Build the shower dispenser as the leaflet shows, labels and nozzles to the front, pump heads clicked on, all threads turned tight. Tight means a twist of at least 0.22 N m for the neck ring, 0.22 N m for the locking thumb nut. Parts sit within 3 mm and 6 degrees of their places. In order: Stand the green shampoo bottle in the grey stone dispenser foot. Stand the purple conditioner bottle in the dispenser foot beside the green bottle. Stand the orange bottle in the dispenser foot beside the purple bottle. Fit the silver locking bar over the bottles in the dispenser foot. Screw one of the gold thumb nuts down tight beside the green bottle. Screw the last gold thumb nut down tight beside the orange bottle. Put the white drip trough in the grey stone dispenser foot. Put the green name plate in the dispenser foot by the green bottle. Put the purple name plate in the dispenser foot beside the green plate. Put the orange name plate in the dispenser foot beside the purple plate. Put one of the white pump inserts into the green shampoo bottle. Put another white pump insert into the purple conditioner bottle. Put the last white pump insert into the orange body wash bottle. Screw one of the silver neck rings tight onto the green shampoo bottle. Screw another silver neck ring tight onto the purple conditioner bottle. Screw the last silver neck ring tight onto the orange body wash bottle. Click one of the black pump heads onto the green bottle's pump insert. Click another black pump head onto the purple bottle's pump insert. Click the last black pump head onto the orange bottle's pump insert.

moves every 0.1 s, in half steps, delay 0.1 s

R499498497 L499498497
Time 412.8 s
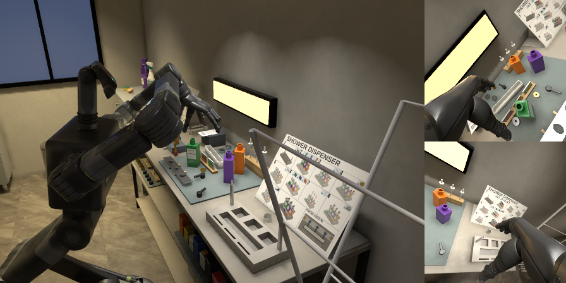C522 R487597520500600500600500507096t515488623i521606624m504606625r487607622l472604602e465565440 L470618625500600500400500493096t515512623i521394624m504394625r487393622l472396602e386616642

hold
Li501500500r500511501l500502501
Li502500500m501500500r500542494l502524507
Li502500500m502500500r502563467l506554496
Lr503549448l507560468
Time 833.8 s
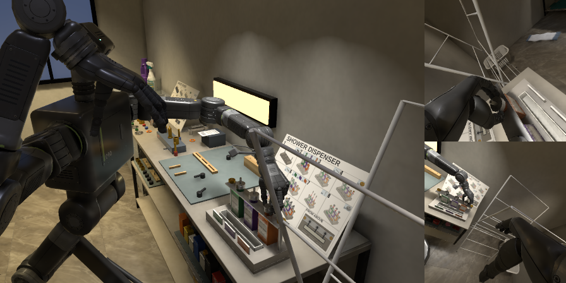C522 R461548386500600500597500525096t515488623i521606624m504606625r487607622l472604602e410565352 L542644464501600500464500593037t516479624i524427625m507426625r490459559l478459553e497590555

Lr500502503l500500503
L498498502500486500500t500501500r500500502l500500503e502488500
L498498502500466500500r500500502
L498498502500446500500r500500502l500500502e500496504
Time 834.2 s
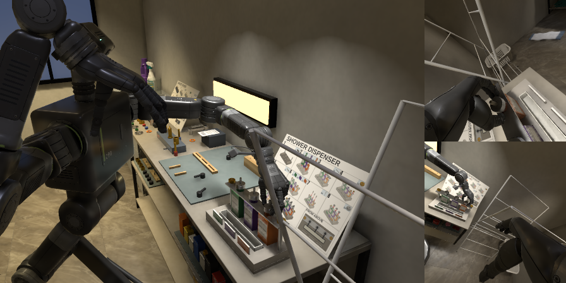C522 R461548386500600500597500525096t515488623i521606624m504606625r487607622l472604602e410565352 L542644464500600500454500589042t515482624i524425625m507425625r490460562l478460557e497588556

L498498502500430500500r500500502
L498498502500420500500r500499503l501501502
L498496500500418498500
L498498500500416498500
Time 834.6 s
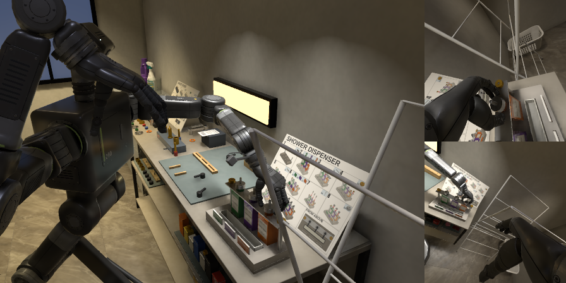C522 R461548386500600500597500525096t515488623i521606624m504606625r487607622l472604602e410565352 L542644464500600501415500552042t515482624i524425625m507425625r490460565l479460559e498588553

L498498500500416500500t500499500i500501500m500501500
L500498502500434500500t500495500i500505500m500505500
L498498502500462500500
L498498504500482500500t500495500i500505500m500505500
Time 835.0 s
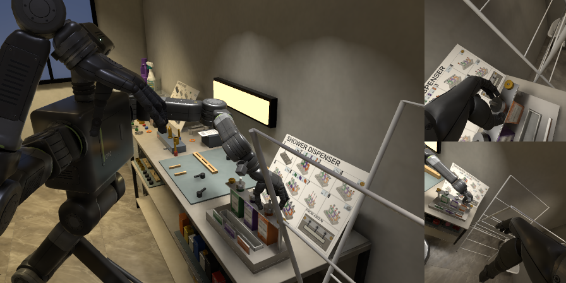C522 R461548386500600500597500525096t515488623i521606624m504606625r487607622l472604602e410565352 L542644464500600500400500508034t515478624i524429625m507429625r490460566l479461559e498590544

Lt500496500i500505500m500505500
Lt500501500i500505500m499500500
Lt500497500i499501500m499501500
Lt501481495i499507498m499508497r500500498l500500499
Lt503466488i498514495m500516494r500500497l500500497
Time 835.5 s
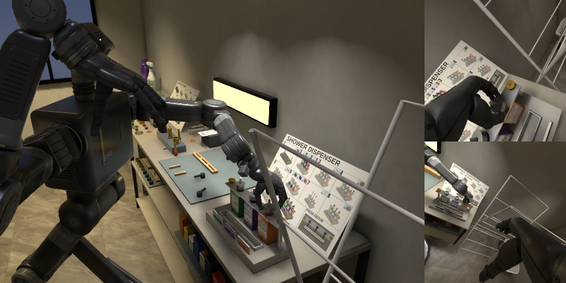C522 R461548386500600500597500525096t515488623i521606624m504606625r487607622l472604602e410565352 L542644464500600500400500505031t515477625i524432626m506431625r490460566l479461559e498590543

Lt503466487i498517494m500516493l501500497
L498498502t503466487i497518494m499518493r500500497
Lt503464485i497520494m499520492r500500497l501499498
Lt504462483i497520493l500500498
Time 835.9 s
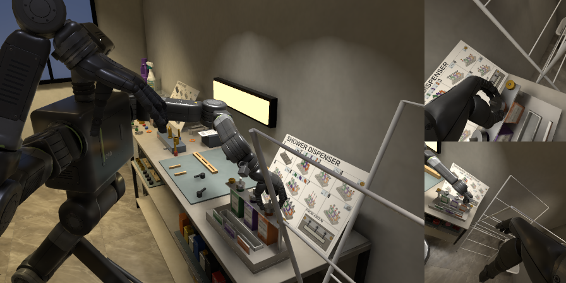C522 R461548386500600500597500525096t515488623i521606624m504606625r487607622l472604602e410565352 L542644464500600500400500505027t515474624i523433625m505432625r490460562l479460556e498590543

Lr500500497l500500498
L498498502500508500500l500500498
L498498504500518500500r500499497l500499498
L498498504500528500500
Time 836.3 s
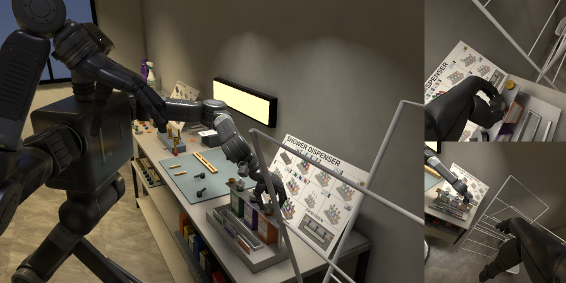C522 R461548386500600500597500525096t515488623i521606624m504606625r487607622l472604602e410565352 L542644464500600501400500509027t516474624i523433625m506432625r491460559l479460553e498590545

L498498504498536500500
L498498504498536502500t502462484i498521493r499499499l500499498
L500498502500532500500
L500498502500528500500e499492516
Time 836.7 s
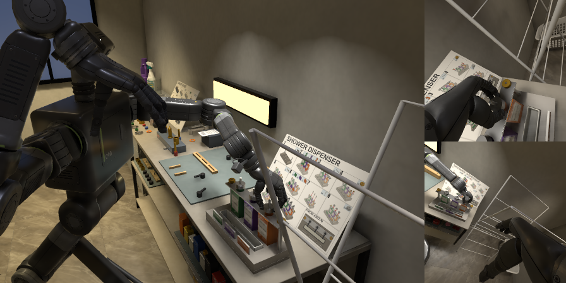C522 R461548386500600500597500525096t515488623i521606624m504606625r487607622l472604602e410565352 L542644464500600500405500532027t519474624i524432625m506433625r490459557l478459551e498590550

L498498502500528500500t499462483r500498499
L498498502500526500500
L498498502498526500500t496462483
L498496502498526500500
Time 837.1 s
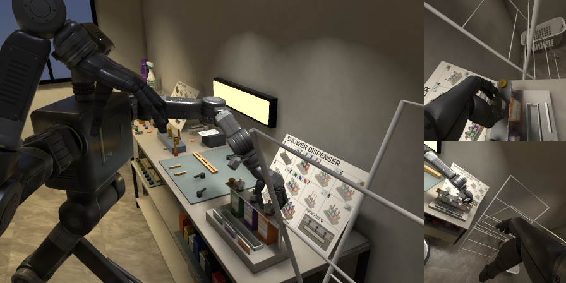C522 R461548386500600500597500525096t515488623i521606624m504606625r487607622l472604602e410565352 L542644464500600501413500550026t521474624i524433625m505433625r490457556l478458551e497589553

L498496502500526500500
L498496500500528500500
L496496500500528500500t493463484
L496496502500520500500
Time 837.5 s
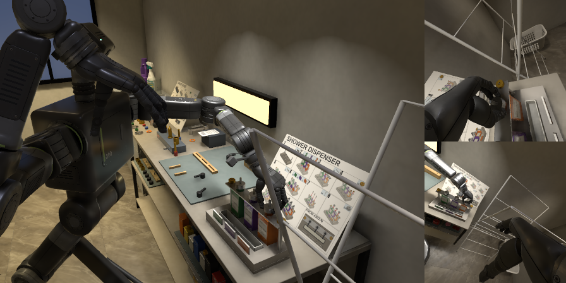C522 R461548386500600500597500525096t515488623i521606624m504606625r487607622l472604602e410565352 L542644464500600500424500565025t523473624i524433625m505434625r490457556l478458551e497589555

Lt491463484
hold
L498498500498504502500t490463483
hold
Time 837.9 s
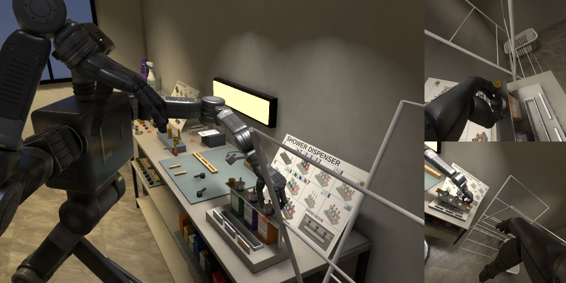C522 R461548386500600500597500525096t515488623i521606624m504606625r487607622l472604602e410565352 L542644464501600500428500569026t519474624i524432626m505434625r490457556l478458551e497589555

L496498502500502500500
hold
hold
L498498500500504500500
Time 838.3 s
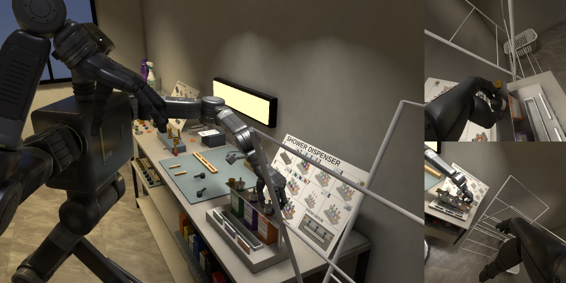C522 R461548386500600500597500525096t515488623i521606624m504606625r487607622l472604602e410566352 L542644464501600500428500569026t517474624i524432626m505434625r490457556l478458551e497589555

L496498500500510500500
L496498500500516500500
L496498500498514502500
Lt494463484
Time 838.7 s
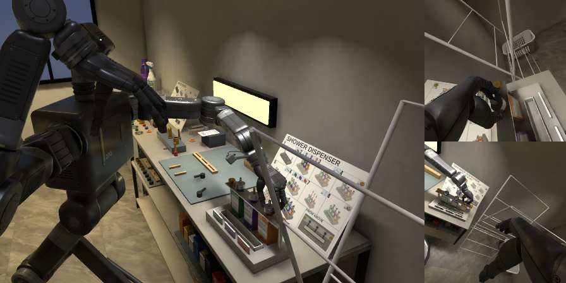C522 R461548386500600500597500525096t515488623i521606624m504606625r487607622l472604602e410566352 L542644464501600500432500573026t517474624i524432626m505434625r490457556l478458551e497590556

L496496500500504500500
hold
Lt498472490i498517495m501513495
Lt497490498i499506499m501505499
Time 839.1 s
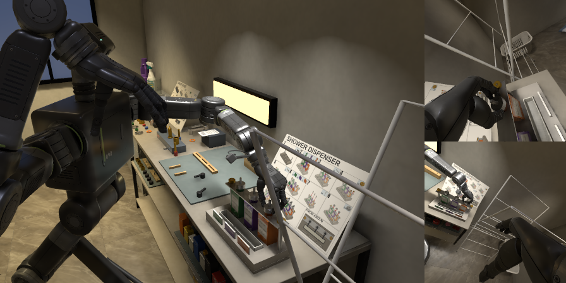C522 R461548386500600500597500525096t515488623i521606624m504606625r487607622l472604602e410566352 L542644464500600500433500574026t517474624i525432626m505434625r490457556l478458551e497590556

Lt500501500i500499500m500499500
L496498500i500498500m500498500
Lt499501500i500498500m500498500
L498498502i500497500m500498500
Lt499505500i500495500m500495500r500501501l500501501
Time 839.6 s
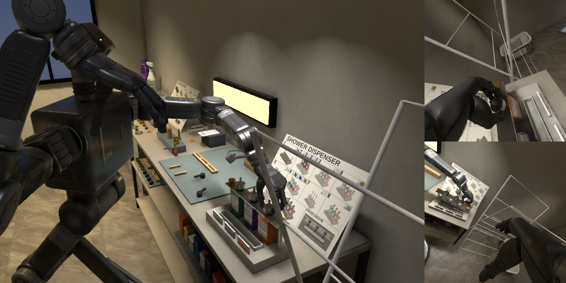C522 R461548386500600500597500525096t515488623i521606624m504606625r487607622l472604602e410566352 L542644464500600500434500575032t517477624i525430626m504431625r490457556l478458551e497590556

Lt499506500m501492500r500500503
Lt499505500i499498500r500501505l500501504
Lt499501500m501498500r500503505
Lt499499500m501501500r500502505l501501506
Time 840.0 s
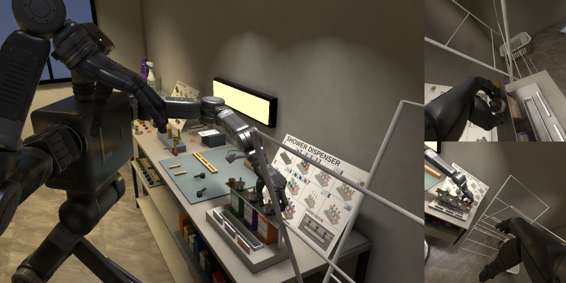C522 R461548386500600500597500525096t515488623i521606624m504606625r487607622l472604602e410565352 L542644464500600500434500575043t516483625i524425626m505424625r490458560l478460553e497590556

Lr500501505
Ll501501504
hold
Ll500500501
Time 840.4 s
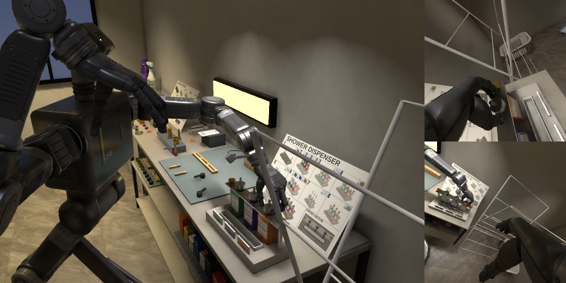C522 R461548386500600500597500525096t515488623i521606624m504606625r487607622l472604602e410565352 L542644464500600500434500575042t515482624i524425626m506425625r490460566l479461559e497590556

L498494502
L498470504500502500500
L494444506500504500500e502466506
L481430515500514500500
L467432526500526500500t500499500
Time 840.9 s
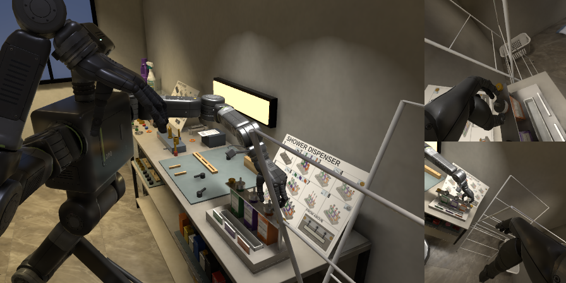C522 R461548386500600500597500525096t515488623i521606624m504606625r487607622l472604602e410565352 L541636465500600500436500577042t515482624i524425626m506425625r490460566l479461559e497584558

L458458536500534500500
L454482540500538500500m500501500
L452498540500538502500
L454502538500538502500
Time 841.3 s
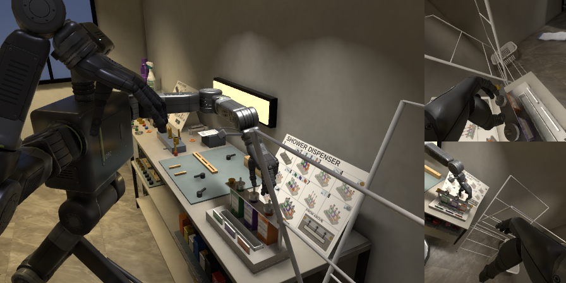C522 R461548386500600500597500525096t515488623i521606624m504606625r487607622l472604602e410565352 L532629472501600500457500590041t515481625i524425626m506425625r490460566l479461559e494584568

L452504538500540502500
L454504538500538500500i500501500
L454504538500538500500
L454504540500538502500
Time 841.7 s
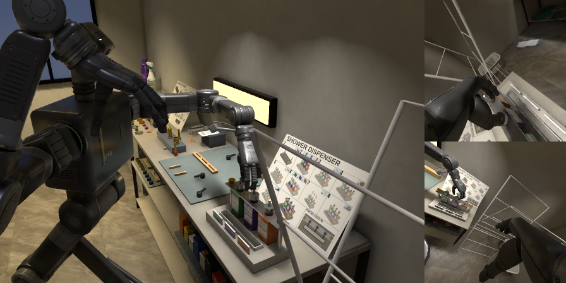C522 R461548386500600500597500525096t515488623i521606624m504606625r487607622l472604602e410565352 L523630479501600500483500599040t515481625i524426626m506426625r490460566l479461559e490586576

L454506542500540502500e485504529
L456508542502540500500t500499500m500501500
L458510542500538500500
L460512542500538502500
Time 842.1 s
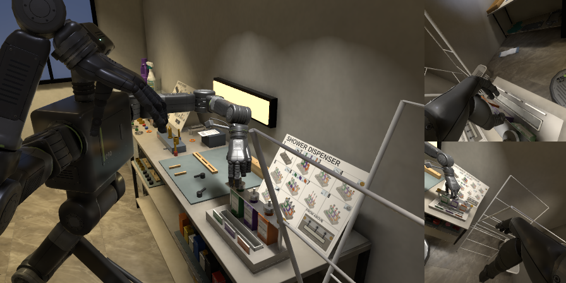C522 R461548386500600500597500525096t515488623i521606624m504606625r487607622l472604602e410566352 L513631488501600500512500599039t515480625i524426626m506426625r490460566l479461559e487588583

L462516544500538502500
L464518544500538500500i500501500
L464520546502538500500
L464522546502538502500
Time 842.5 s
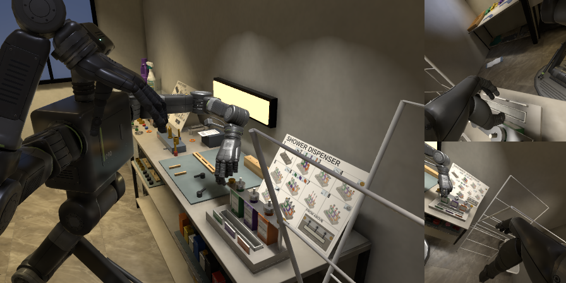C522 R461548386500600500597500525096t515488623i521606624m504606625r487607622l472604602e410566352 L505635497501600500539500592038t515480625i524427626m506427625r490460566l479461559e483591587

L466524548500540502500
L470526549500538500500t500499500m500501500
L472528551500538500500e485504517
L472532551502538500500e487502515
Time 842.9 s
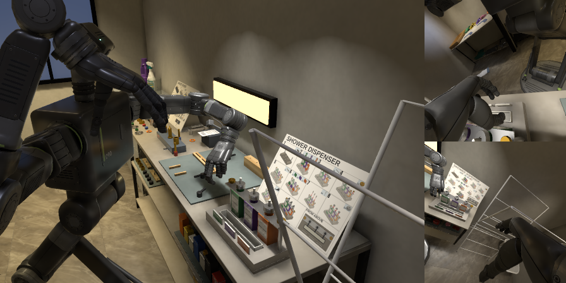C522 R461548386500600500597500525096t515488623i521606624m504606625r487607622l472604602e410565352 L498641507500600500564500577038t516480625i524427626m506427625r490460566l479461559e480593591

L472534553502538500500
L472536553500540500500i500501500
L476536553500538502500
L478538553502538502500
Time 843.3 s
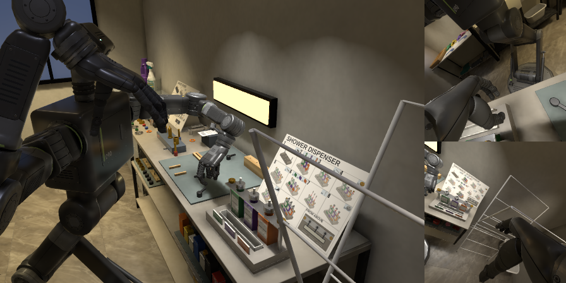C522 R461548386500600500597500525096t515488623i521606624m504606625r487607622l472604602e410566352 L492648518501600499583500556037t516479625i524428626m506428625r490460566l479461559e476595595

L477540555502538500500
L477540555500538500500t499499500
L477540555500538500500
L477540555502538500500
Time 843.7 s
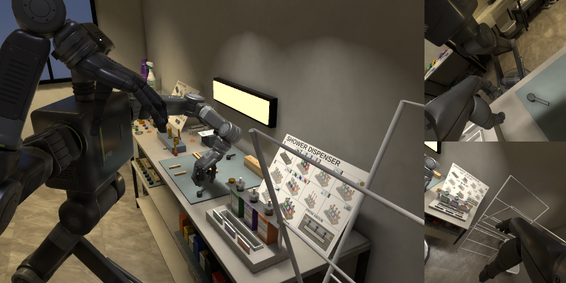C522 R461548386500600500597500525096t515488623i521606624m504606625r487607622l472604602e410566352 L488657530500600500595500530036t515479625i524428626m506428625r490460566l479461559e473597598

L475540555502538500500
L476540553500538500500t500499500i500501500m500501500
L482538543500532500500e490500510
L487536531500524500500
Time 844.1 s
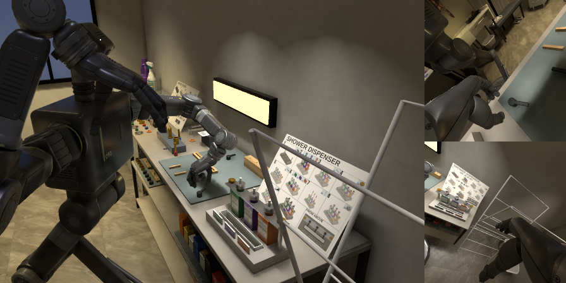C522 R461548386500600500597500525096t515488623i521606624m504606625r487607622l472604602e410565352 L483666541500600500600500503035t515478625i524429626m506428625r490460566l479461559e470598600

L493522518
L498508506
hold
hold
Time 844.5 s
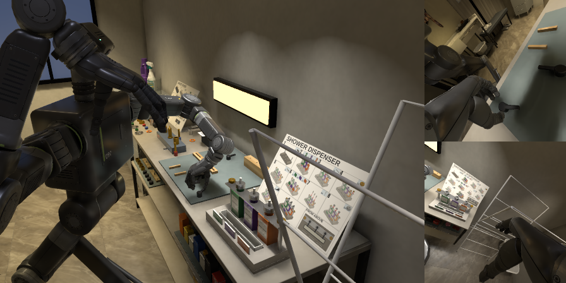C522 R461548386500600500597500525096t515488623i521606624m504606625r487607622l472604602e410565352 L481670544500600500600500495034t515478625i524429626m506429625r490460566l479461559e469598601

hold
hold
hold
L500500498
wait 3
L500514500
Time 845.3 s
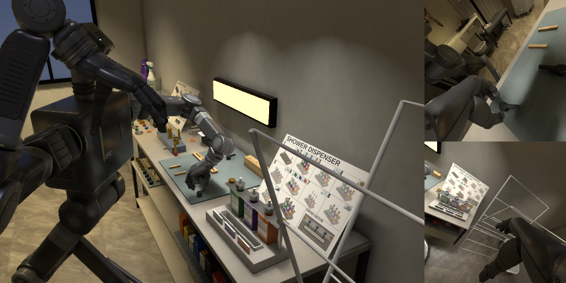C522 R461548386500600500597500525096t515488623i521606624m504606625r487607622l472604602e410565352 L481670544500600500600500495034t515478625i524429626m506429625r490460566l479461559e470598600

L500532500
L498538500
L498532502
L500520502
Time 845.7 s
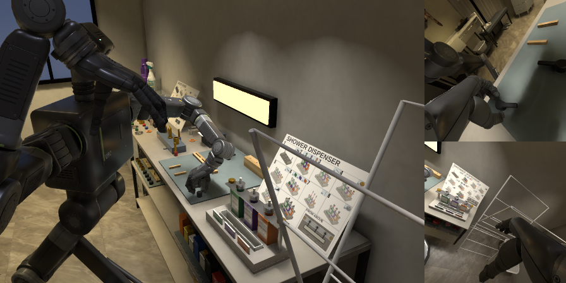C522 R461548386500600500597500525096t515488623i521606624m504606625r487607622l472604602e410565352 L481676544500600500600500495034t515478625i524429626m506429625r490460566l479461559e470601599

hold
hold
Lt500497500i500504500m500503500
Lt500495500i500506500m500508500
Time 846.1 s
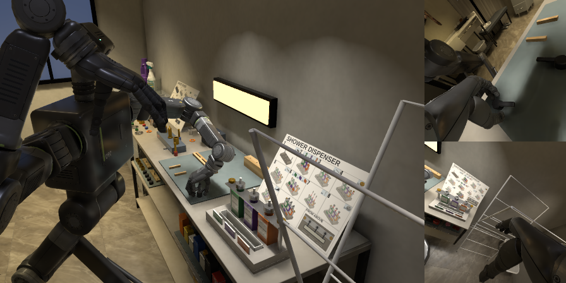C522 R461548386500600500597500525096t515488623i521606624m504606625r487607622l472604602e410565352 L481678544500600500600500495032t515477625i524430626m506429625r490460566l479461559e470602599

L500498500t500495500i500506500m500505500
Lt500495500i500506500m500505500
Lt500495500m500504500
Lt500499500m500501500
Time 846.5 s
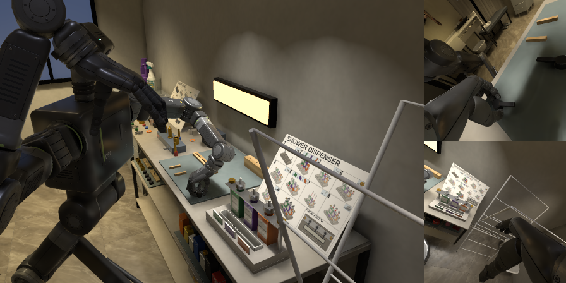C522 R461548386500600500597500525096t515488623i521606624m504606625r487607622l472604602e410565352 L481678544500600500600500495020t515471625i524437626m506437625r490460566l479461559e470602599

Lt501489497i499506498m500504498r500500499l500500499
Lt502480493i498511496m500508496r500500497l501500497
L500498500t503476491i498513495m500510495
L500490500t504471488i498517494m499513494r500500497l501500497
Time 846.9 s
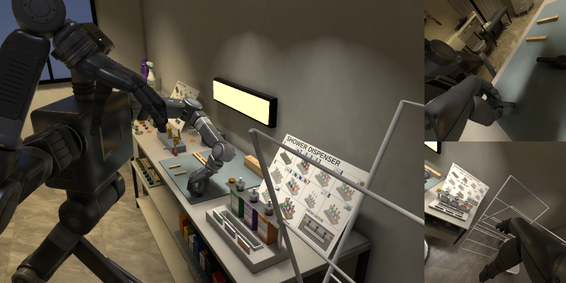C522 R461548386500600500597500525096t515488623i521606624m504606625r487607622l472604602e410565352 L481678544500600500600500495016t515469624i524437626m506438624r490460563l479461557e470602599

L500482500t504471487i497517493r500500497
L500480502t504470487i497519493m499515494l500500498
L500480502r500500497l500500498
L500480500l500499498
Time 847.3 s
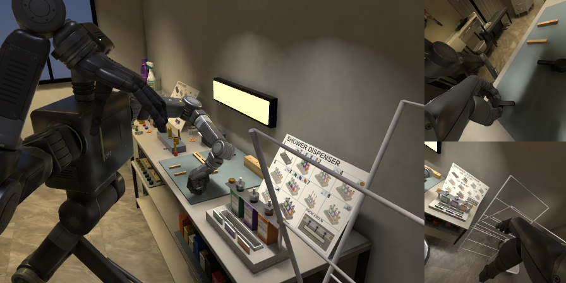C522 R461548386500600500597500525096t515488623i521606624m504606625r487607622l472604602e410565352 L481674544500600500600500495014t515468624i525439625m505439625r490460560l479461554e470600600

L500480500r500499497l500499498
hold
L500494500
Lt504470487i495517493m501515493r499499499l500499499
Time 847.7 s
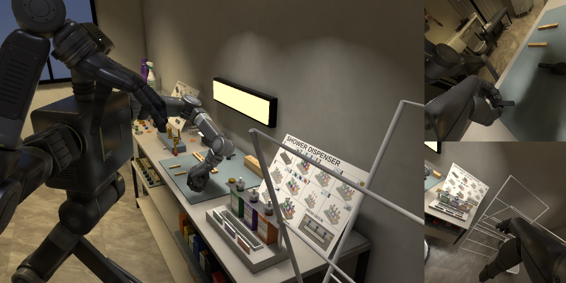C522 R461548386500600500597500525096t515488623i521606624m504606625r487607622l472604602e410565352 L481672544500600500600500495014t515468624i526439625m505439625r490459557l479460552e470600600

hold
L500496500
L500474498500494500500r500499499l500499499
L504452496500488500500
L508448492500478500500
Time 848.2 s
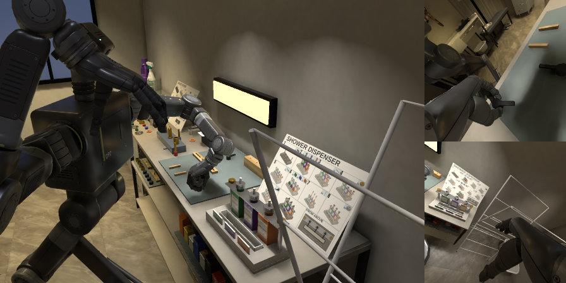C522 R461548386500600500597500525096t515488623i521606624m504606625r487607622l472604602e410565352 L482668543500600500600500498014t515468624i525439625m506439625r490458556l478458551e469598601

L513452489500468500500
L513466487500464500500
L515476487500464500500e494484510
L515480487500464500500
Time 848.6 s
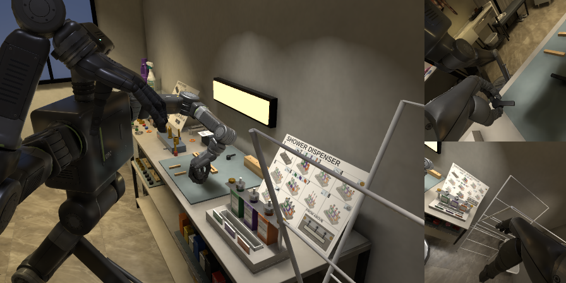C522 R461548386500600500597500525096t515488623i521606624m504606625r487607622l472604602e410565352 L484660541500600500598500521014t515468624i525439625m506439625r490458556l478458551e468595603

L515482485498462500500
L513482485498462500500
L513482487500462500500
L513482487500464500500
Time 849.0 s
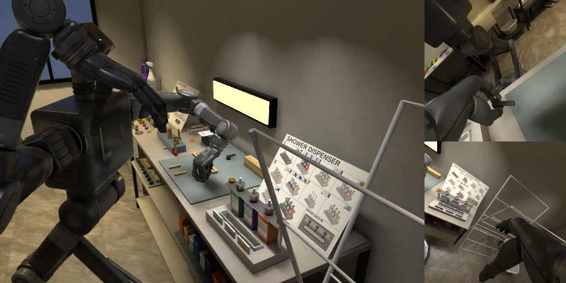C522 R461548386500600500597500525096t515488623i521606624m504606625r487607622l472604602e410565352 L487656537500600500588500547014t515468624i525439625m506439625r490458556l478458551e465593605

L515482487498464500500
L515482487498464500500
L513482487500464500500
L513484487500462498500
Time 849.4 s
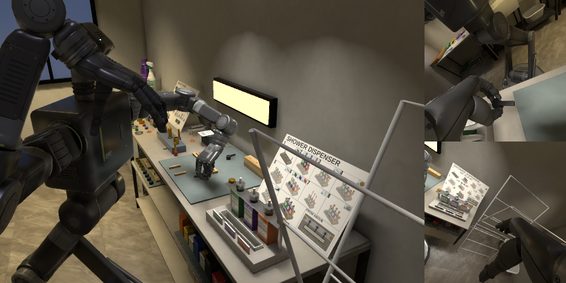C522 R461548386500600500597500525096t515488623i521606624m504606625r487607622l472604602e410565352 L490652534500600500573500569014t515468624i525439625m506439625r490458556l478458551e463592607

L515482487498462498500
L515482485498464500500
L513482485498464500500
L515482485498462500500
